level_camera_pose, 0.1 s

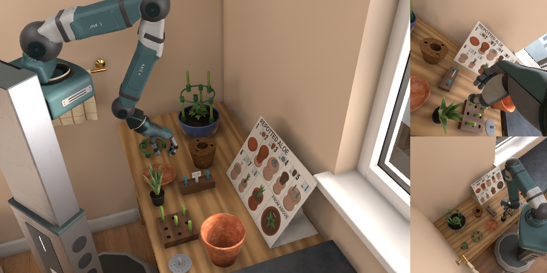R -181 909 1138, -1 100 1, 100 1 7, 24, tips 15 27 125, 21 66 126, 4 67 125. Base. Camera 1164, -2 60 80, 100 3 0
R455727535499600501600501507024t500500500i500500500m500500500 B500500500

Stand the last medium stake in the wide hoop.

R453730521500600500599500490025t500500501
